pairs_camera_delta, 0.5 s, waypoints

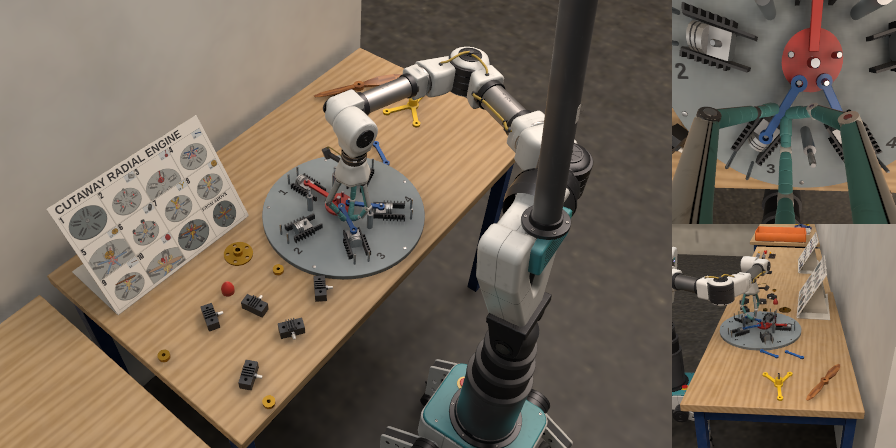R 33 -20 1727, -4 65 76, 94 -24 26, 6, tips 0 -13 199, 5 6 198, -5 6 197. Base. Camera 1346, -1 -65 -76

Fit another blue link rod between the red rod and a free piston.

position x=-1 y=+7 z=+8 grip=-6 thumb thumb_x=+0 thumb_y=+11 thumb_z=-4 index index_x=-9 index_y=-8 index_z=-5 middle middle_x=+9 middle_y=-8 middle_z=-4
